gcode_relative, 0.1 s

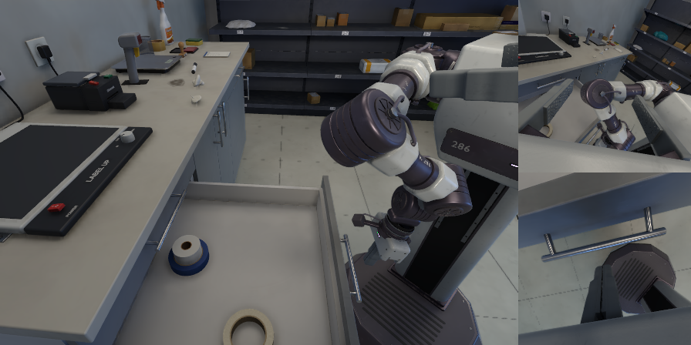R 305 -93 48, 16 -16 -97, -69 -72 0, 0. L 450 -14 589, -22 -93 -29, -98 20 9, 104. Camera 785 51 666, -51 -62 -60, -77 64 -1

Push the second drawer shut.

T1 G91 G1 X4.0 Y-5.2 Z-4.2
